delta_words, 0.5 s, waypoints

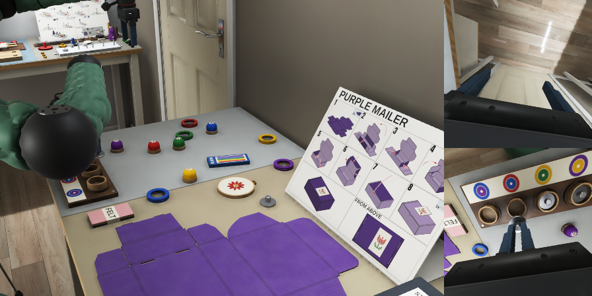R -349 550 1178, 0 100 0, -44 0 90, 13. L -364 414 1862, 0 100 0, -44 0 90, 110. Base. Camera 647, -1 43 90, 100 1 0

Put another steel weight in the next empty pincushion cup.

R left 23 down 17 near 9 tipaway 0 close 12 L right 1 down 1 tipaway 0
